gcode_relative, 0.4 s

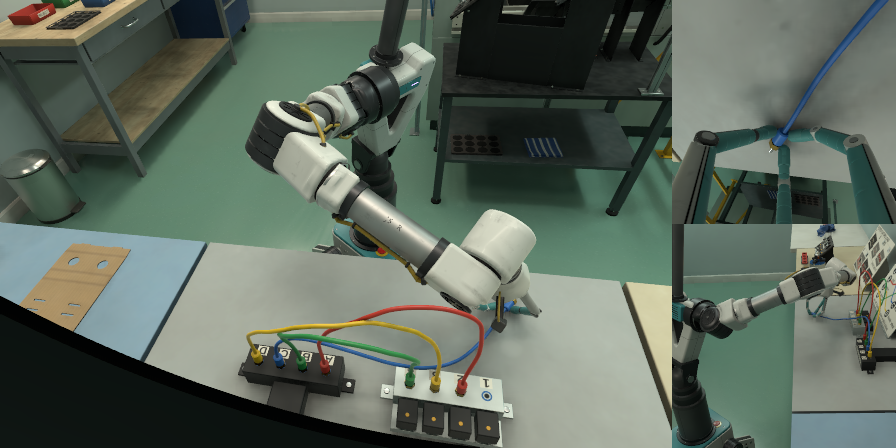R 642 -265 13, -1 41 -91, -100 -5 -1, 16, tips 0 -16 200, 8 8 198, -13 8 200. Base. Camera 814 -771 712, -58 42 -70, 65 76 -8

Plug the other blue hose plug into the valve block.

G91 G1 X0.0 Y0.0 Z0.0 A0.0 B0.0 C0.0 S0.0
M100 (thumb) 0.0 16.5 -6.4
M100 (index) -18.9 -11.4 -9.5
M100 (middle) 16.1 -11.0 -7.7
